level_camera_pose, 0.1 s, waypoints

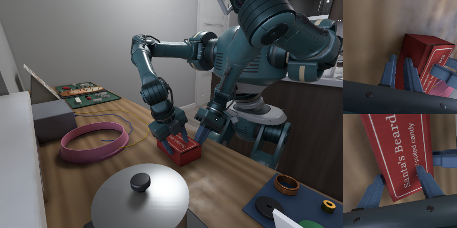R 13 311 489, 30 93 20, 78 -36 51, 58. L 89 336 538, -48 82 -31, -69 -57 -45, 14. Base. Camera 1147, -1 38 93, 100 3 0
R503578372530593520578464551058 L522584385452582469431443455014 B500500500

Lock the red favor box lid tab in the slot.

R504578372530593521578463551058 L522584384452582469432443455015
